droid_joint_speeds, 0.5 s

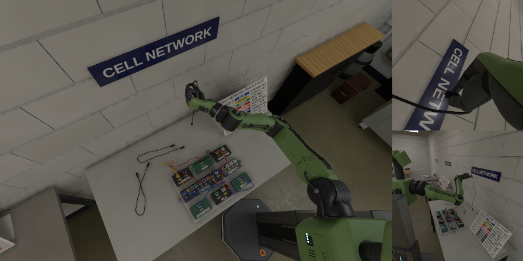R joints 26 65 108 -55 -33, 564 -573 1492, 33 -94 7, 94 34 10, 1, tips 17 34 125, 17 57 126, 7 44 64, -10 42 57. Torso joints 910. Base. Camera 541 -81 2116, -1 -42 -91, -100 -3 2

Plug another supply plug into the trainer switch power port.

[-0.01, 0.01, 0.00, 0.00, 0.02, 1.00, 0.000, 0.000, 0.000, 0.000, 0.000, 0.000, 0.000, 0.000, 0.000, 0.000, 0.000, 0.000, 0.000, 0.000, 0.000, 0.000]
